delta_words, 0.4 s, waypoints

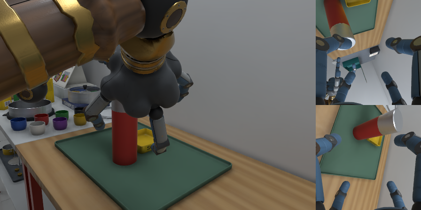R -30 141 469, -6 65 76, 90 -28 32, 150, tips 0 -87 180, 83 0 180, 0 83 180, -83 0 180. L -104 30 740, 64 73 -25, 21 15 97, 103, tips 0 62 179, 60 0 179, 0 -60 179, -60 0 179. Camera 370, 1 27 96, 100 -4 0

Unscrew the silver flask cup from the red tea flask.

R left 27 down 36 away 42 tipaway 19 ccw 7 tipright 7 open 8t500498499i506500499m500506499r494500499 L left 17 down 12 near 37 tipaway 17 cw 27 tipright 2 open 1t500500500i502500500m500498500r498500500
